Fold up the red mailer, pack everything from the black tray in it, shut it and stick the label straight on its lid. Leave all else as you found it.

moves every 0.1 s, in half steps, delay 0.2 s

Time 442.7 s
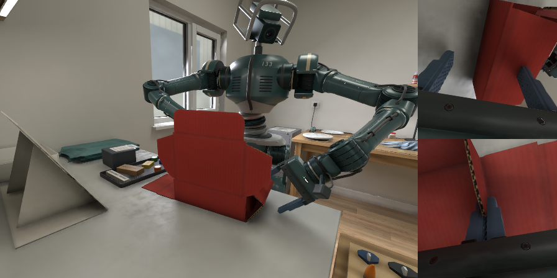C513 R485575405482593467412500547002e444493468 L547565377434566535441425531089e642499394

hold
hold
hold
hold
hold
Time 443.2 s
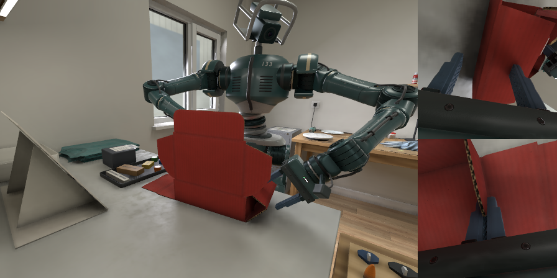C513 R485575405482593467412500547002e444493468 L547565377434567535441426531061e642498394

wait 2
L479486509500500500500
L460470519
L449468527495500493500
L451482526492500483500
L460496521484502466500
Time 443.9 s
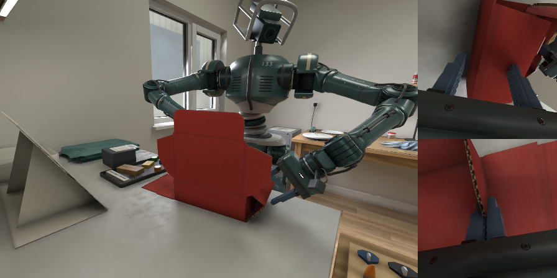C513 R485575405482593467412500547002e444493468 L543562379434567535441426531058e641497393

L472508516474500451497e429438463
L481520508459498443500e409428463
L490528501449496444492
L495534495444494453500
L499538490443490467494
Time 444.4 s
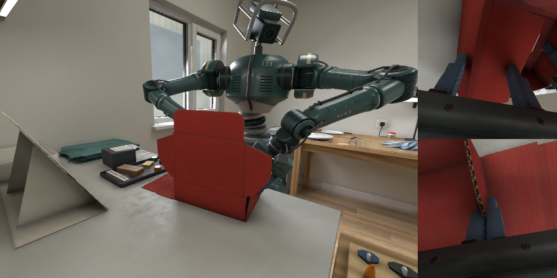C513 R485575405482593467412500547002e444493468 L535562384461590519421457543056e626485385

L501538490450492484500
L503538490457494497496
L503536492468496506500
L501534492477498509485
L505522493487500508500
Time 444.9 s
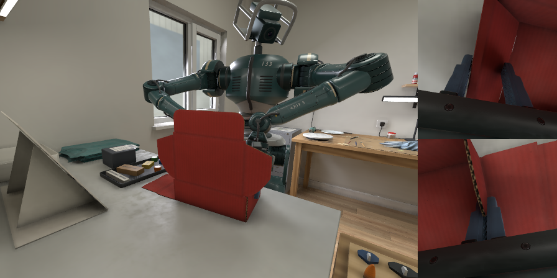C513 R485575405482593467412500547002e444493468 L534570382484595472412499548041e608481383

L507514495496500502480
L507512495
L511512495502500498490e504498500
L509512495500500496490
L510512497500500496491
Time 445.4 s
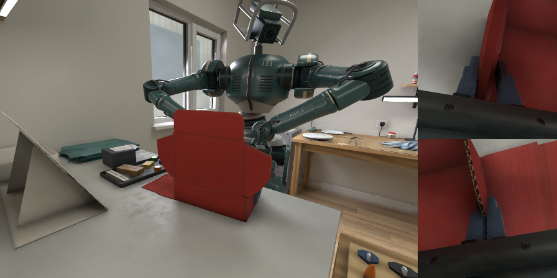C513 R485575405482593467412500547002e444493468 L536573381478590461412499547021e610485383

hold
L502512500
L502512500501498496497
L502514500
L502522500
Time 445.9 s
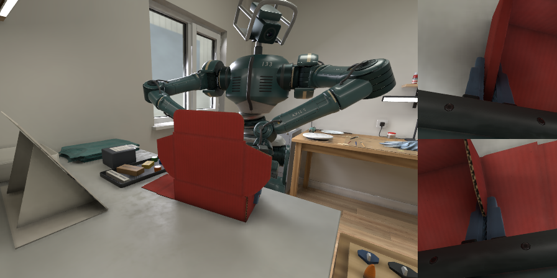C513 R485575405482593467412500547002e444493468 L537573380478589461412499548010e610484383

L502534500
L502544500
L502552500
hold
hold
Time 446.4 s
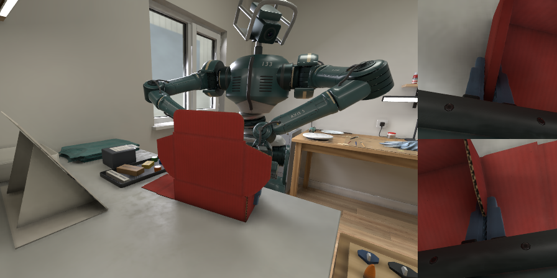C513 R485575405482593467412500548002e444493468 L537574380479589460412500547010e610485383

L504524500
L502516500
L502514500
hold
hold
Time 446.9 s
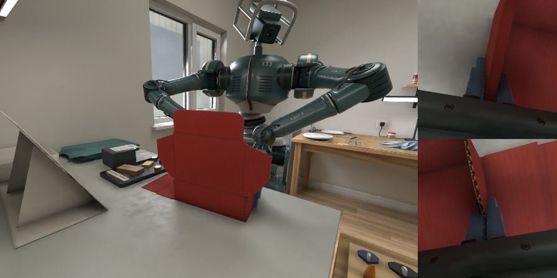C513 R485575405482593467412500548002e444493468 L537576380479589460412501547009e609486383

L502514500504500500495
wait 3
R502510500 L502510500
R502502500 L502502500
R508498497 L510498497
R521498489 L521496491e516484498
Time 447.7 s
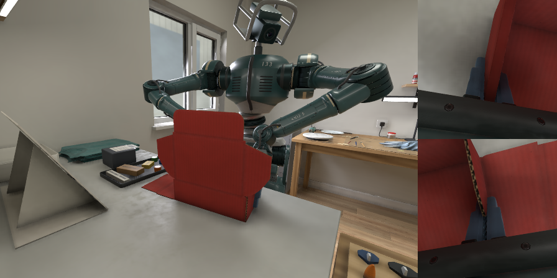C513 R485575405482593467412500548002e444493468 L537576380479589460412500547009e610486383

R523502487 L523502489e516492500
R513512492 L513512494e508502501
R504516498500500500520 L504516500
hold
hold
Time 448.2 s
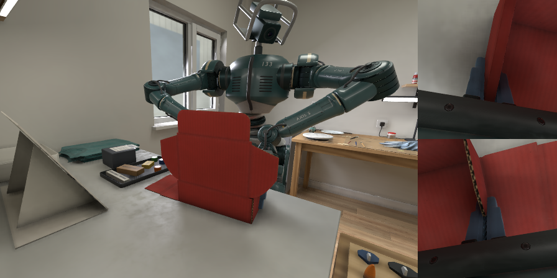C513 R488575403482593467412499547002e446494466 L540576378478589460412500547009e613485383

hold
hold
hold
R500480504504500498500
R506442515509500495500
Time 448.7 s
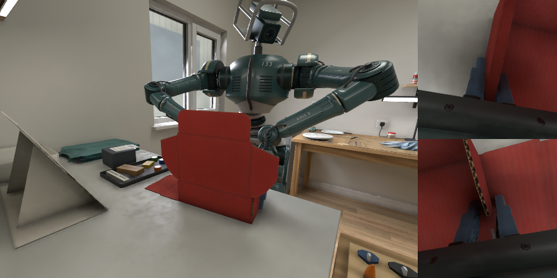C513 R488577404482593467412500547022e447495465 L540576378479589460412500547009e613485383

R501412526515500492500
R492402535519500490497e472432522
R463420541523500489500e465438541
R425458544523500489494
R397490547523500489489
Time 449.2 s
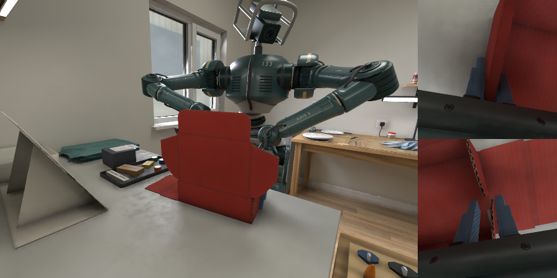C513 R488561409487596476412500547019e442485468 L540576378479589460412500547009e613485383

R387500546521500489500
R391510544519500492493
R396530541517500492500
R416546537513500494500
R443552525508500497500
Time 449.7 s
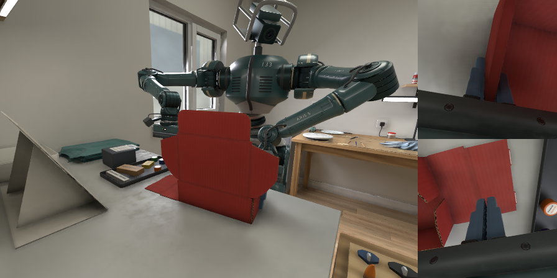C513 R464556421497600494412500547000e433479487 L540576378479589460412500547009e613485383

R471542514
R489522505
hold
hold
hold
